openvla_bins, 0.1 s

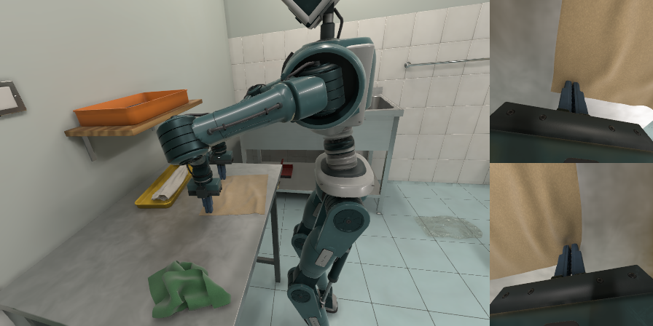R -103 63 1063, 9 91 41, -99 2 17, 4. L -132 171 842, 9 90 42, 99 -2 -16, 3. Base. Camera 1330, -10 -90 -42

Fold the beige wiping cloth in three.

128 128 128 128 128 129 2 128 128 128 128 129 127 4 128 128 128
